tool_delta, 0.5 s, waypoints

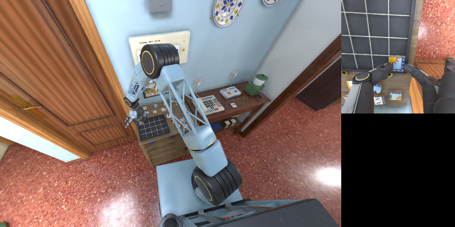R -280 854 589, 0 100 0, -95 0 -31, 26, tips 0 -25 176, 30 120 161, 0 24 178, -30 120 161. Camera 893, 0 78 62, 100 0 0

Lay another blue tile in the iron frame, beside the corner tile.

R476455467499497499502t500499500i500505496m500501500r500505496
